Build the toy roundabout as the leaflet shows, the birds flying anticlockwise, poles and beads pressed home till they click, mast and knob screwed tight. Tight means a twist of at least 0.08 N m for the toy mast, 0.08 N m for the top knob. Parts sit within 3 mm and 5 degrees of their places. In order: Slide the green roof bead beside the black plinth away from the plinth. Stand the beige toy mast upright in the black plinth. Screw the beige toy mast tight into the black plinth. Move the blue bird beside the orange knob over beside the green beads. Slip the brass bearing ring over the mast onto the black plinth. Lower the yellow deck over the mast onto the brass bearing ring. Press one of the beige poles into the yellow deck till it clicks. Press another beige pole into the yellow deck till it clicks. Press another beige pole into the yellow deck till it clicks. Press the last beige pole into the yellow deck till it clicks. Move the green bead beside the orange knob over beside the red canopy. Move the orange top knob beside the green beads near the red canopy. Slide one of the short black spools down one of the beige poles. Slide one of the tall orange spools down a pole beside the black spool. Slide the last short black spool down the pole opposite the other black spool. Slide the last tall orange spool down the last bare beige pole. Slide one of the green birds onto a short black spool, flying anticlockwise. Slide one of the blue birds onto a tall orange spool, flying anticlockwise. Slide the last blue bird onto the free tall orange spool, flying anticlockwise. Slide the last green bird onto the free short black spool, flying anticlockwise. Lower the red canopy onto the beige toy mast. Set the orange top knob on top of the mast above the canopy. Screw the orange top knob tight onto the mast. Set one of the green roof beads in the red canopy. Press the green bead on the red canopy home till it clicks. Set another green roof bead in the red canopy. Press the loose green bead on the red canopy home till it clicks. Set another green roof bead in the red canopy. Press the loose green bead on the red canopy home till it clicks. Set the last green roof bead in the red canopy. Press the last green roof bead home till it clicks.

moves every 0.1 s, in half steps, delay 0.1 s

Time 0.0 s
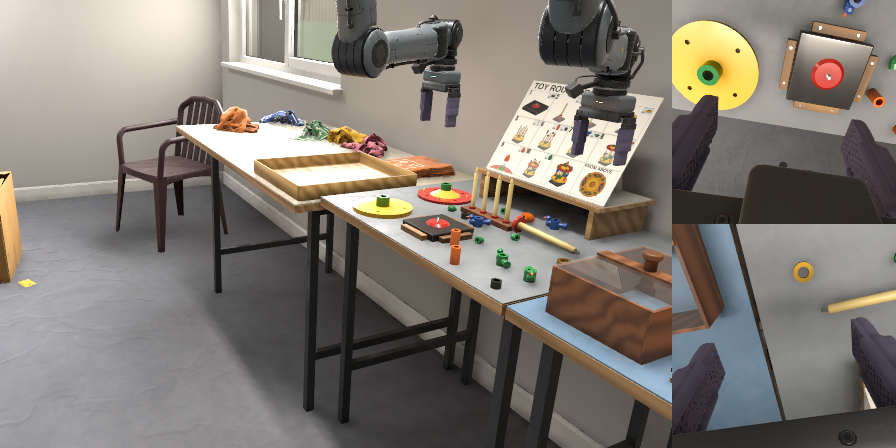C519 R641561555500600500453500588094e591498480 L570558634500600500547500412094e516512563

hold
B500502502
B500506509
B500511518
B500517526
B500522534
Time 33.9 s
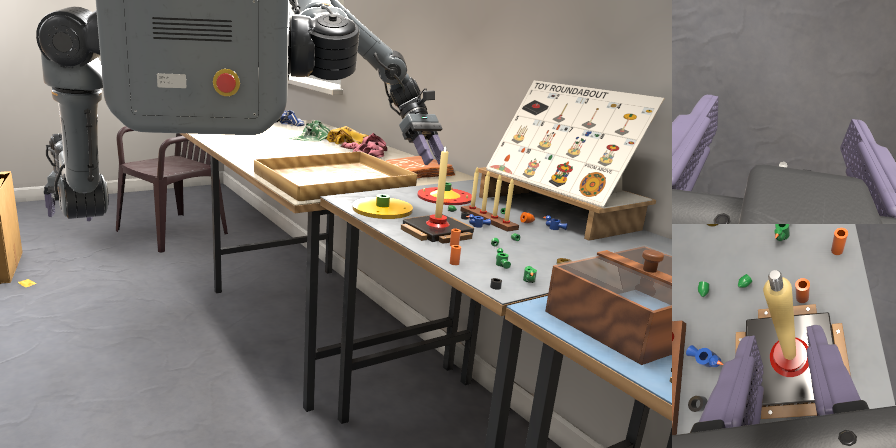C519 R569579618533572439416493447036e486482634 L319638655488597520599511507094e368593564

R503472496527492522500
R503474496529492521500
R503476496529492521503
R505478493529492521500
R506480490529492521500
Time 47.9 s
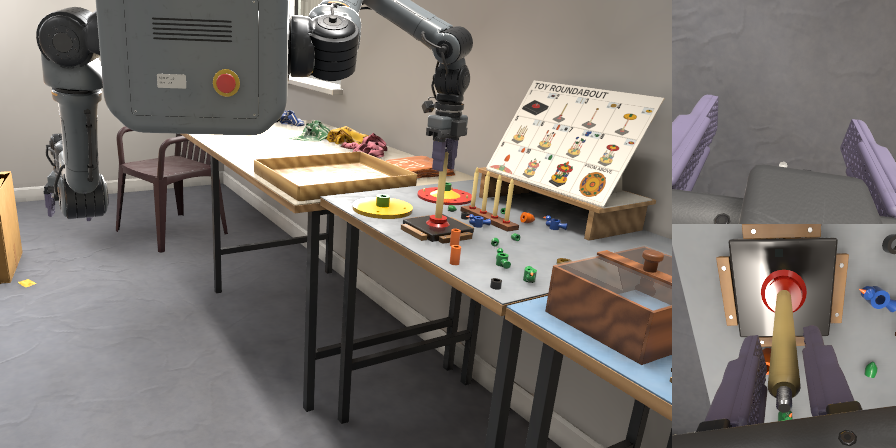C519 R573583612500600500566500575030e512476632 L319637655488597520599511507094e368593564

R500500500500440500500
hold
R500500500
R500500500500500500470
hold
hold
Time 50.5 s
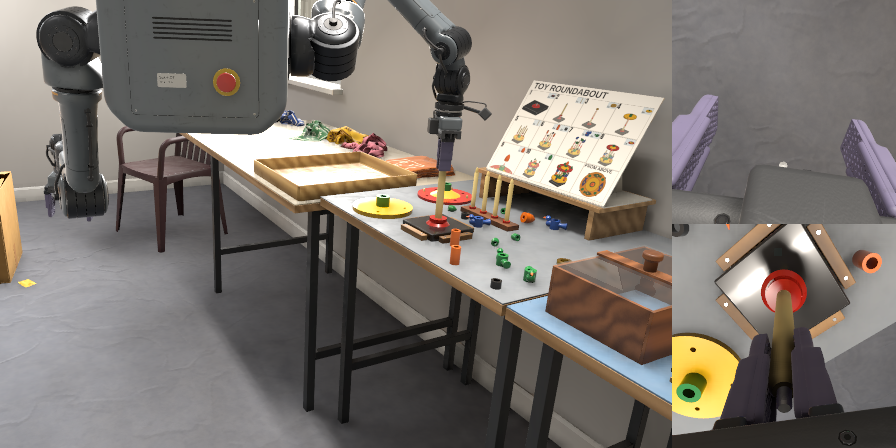C519 R573583612500600499485499401017e519460622 L319638655488597520599511507094e368593564

R500502500500604500500
R498502501500602500500
R498502501500602500500
R499502503500602500500e519480476
R499502503500602500500
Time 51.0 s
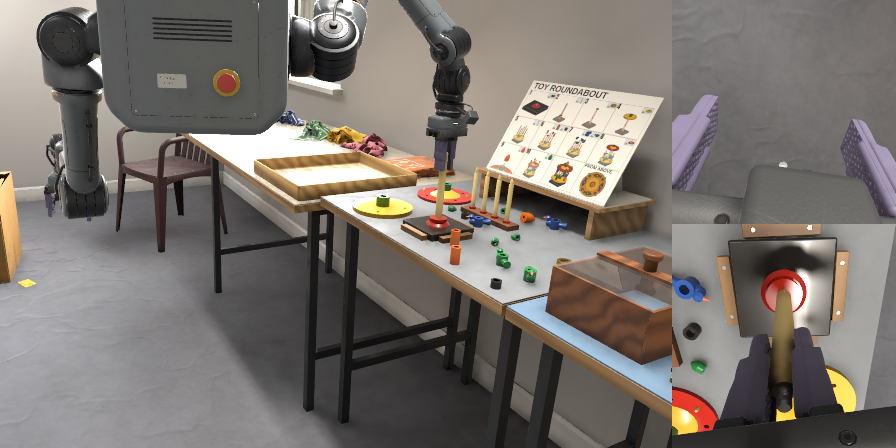C519 R573583612500600500410500457017e523455616 L319638655488597520599511507094e368593564

R501502502500602500500
R500502500502602499500
R501502502500596500500
R501502502501560502500
hold
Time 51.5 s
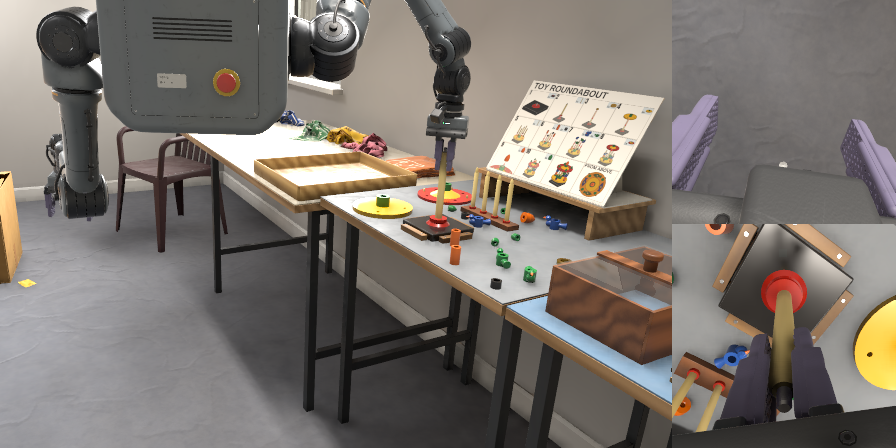C519 R573583612500600500408500539017e527452611 L319638655488597520599511507094e368593564

R498500501500502500500
hold
hold
R498500501500500500513
hold
hold
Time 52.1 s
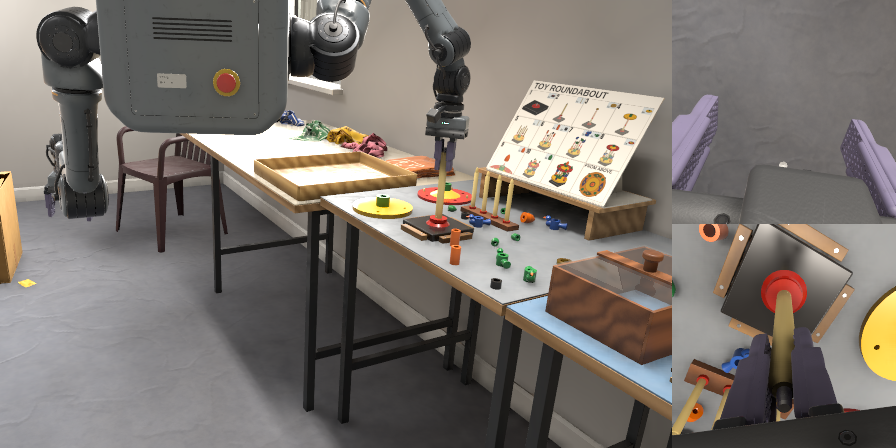C519 R573583612500600500408500540017e527452611 L319638655488597520599511507094e368593564

hold
hold
hold
hold
hold
R502500499500492500500
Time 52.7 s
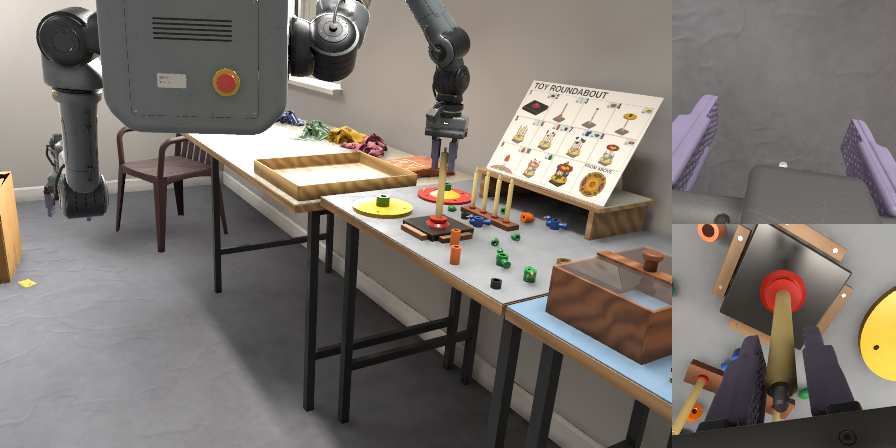C519 R573583612500600500408500540030e527452611 L319637655488597520599511507094e368593564

R502500499500456500500
R500500500500418500500e491510514
R501500502500402500500
R502500499500398500500
R500500500500398500500
